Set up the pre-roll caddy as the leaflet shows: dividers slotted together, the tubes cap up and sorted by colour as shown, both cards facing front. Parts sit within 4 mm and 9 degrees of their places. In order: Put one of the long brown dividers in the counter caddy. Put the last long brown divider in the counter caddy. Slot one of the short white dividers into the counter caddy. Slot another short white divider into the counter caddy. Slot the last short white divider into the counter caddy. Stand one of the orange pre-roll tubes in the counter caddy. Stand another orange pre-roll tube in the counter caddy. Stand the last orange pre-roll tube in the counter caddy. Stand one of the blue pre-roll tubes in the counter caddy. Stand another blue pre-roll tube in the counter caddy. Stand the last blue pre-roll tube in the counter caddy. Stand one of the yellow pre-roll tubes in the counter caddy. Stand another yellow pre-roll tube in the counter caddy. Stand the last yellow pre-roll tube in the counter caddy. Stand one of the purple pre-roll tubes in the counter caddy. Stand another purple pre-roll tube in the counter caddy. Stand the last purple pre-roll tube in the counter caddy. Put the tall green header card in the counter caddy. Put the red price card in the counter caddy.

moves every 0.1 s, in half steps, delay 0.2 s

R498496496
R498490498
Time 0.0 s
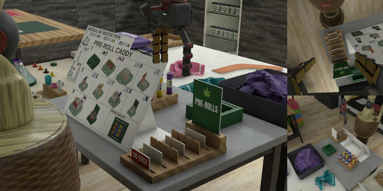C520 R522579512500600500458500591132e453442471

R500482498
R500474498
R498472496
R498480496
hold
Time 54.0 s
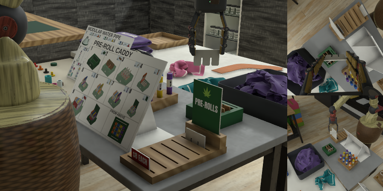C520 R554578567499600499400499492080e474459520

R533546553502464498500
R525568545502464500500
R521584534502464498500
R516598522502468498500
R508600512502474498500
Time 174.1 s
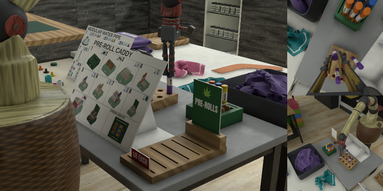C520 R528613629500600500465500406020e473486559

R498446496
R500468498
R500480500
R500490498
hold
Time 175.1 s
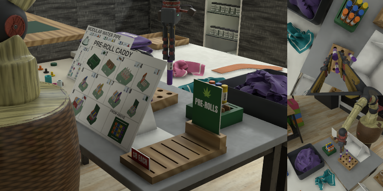C520 R527598629500600500465500406020e470479556

R545442453
R563446437
R574458430
R578468426
R578472426
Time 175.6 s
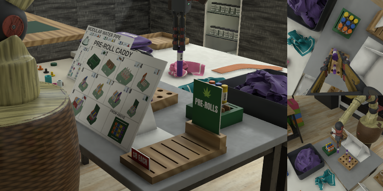C520 R538586619500600500465500406020e472473549

R578474424
R578476424
R578476424500500496500
R578480424
R576490426
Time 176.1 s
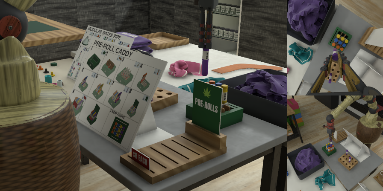C520 R560580600500600500465500406020e481473539

R570508432
R549532451
R527556471
R506574488
R498580496
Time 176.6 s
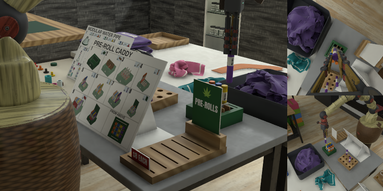C520 R577583585501600500465500406020e491477532

R498564498
R498542496500500498500
R498518494
R498506496
hold
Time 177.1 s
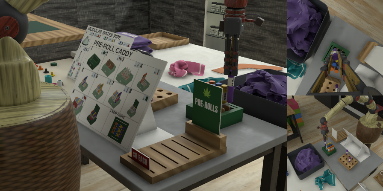C520 R578599584501600500465500406020e495484534

hold
hold
hold
hold
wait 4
R496500498
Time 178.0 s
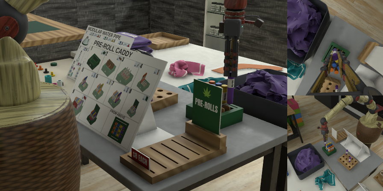C520 R578601584502600500465500406020e495485534

R496506498
R496512498
R498518498
R500528498
R502538496
R502542496
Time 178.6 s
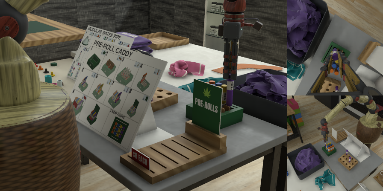C520 R577604584502600500465500406020e496486535

R500538496
R498528496
R498516496
hold
hold
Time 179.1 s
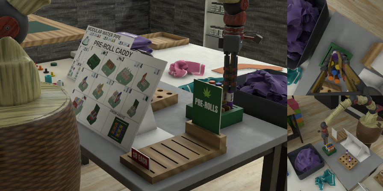C520 R578614584502600499465500406020e498492536

hold
hold
R500500498
hold
hold
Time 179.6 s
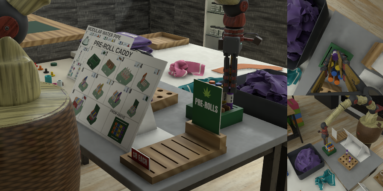C520 R578615584502600500465500406020e498492536

hold
R498500498500500500515
R498500498500500500507
hold
hold
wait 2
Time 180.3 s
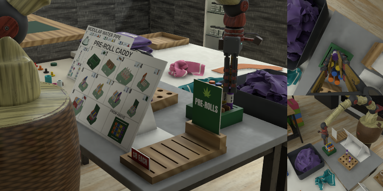C520 R578615584502600499465500406021e499493537

R498494496
hold
hold
hold
hold
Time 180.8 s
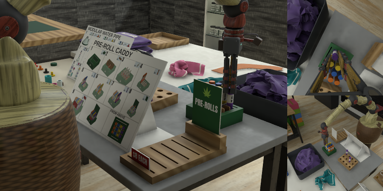C520 R578616584502600499465500406027e499493537

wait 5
R498482496
R496466498500498500507
R490446502
R474436505500496500500
R448440517502492500500
R421456526500490500500
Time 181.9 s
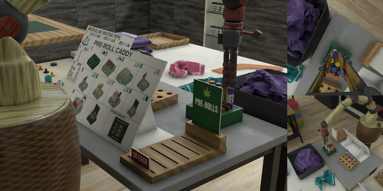C520 R577608585502600499466500406030e497489536

R405474532500492502500
R401486534500492502500
R403494534500492502500
R403498534500492502500
R403498534500492502500
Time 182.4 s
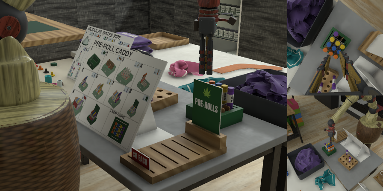C520 R557600592502600500473501404034e484476537

R401498534500492502500
R399498534500492504500
R401498534500492502500
R401502532500492502500
R405510532500492502500
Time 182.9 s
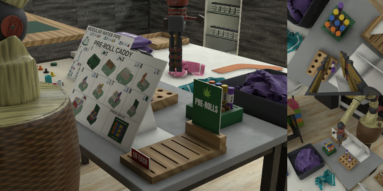C520 R529601602501600500481500402034e471469541

R419522528502492502500
R436536521502494502500
R464536509502496502500
R488528500
R498514496500498502500
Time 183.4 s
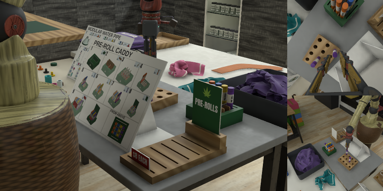C520 R508607610501600500487500401034e461467546

R498506496
R498500498
hold
hold
hold
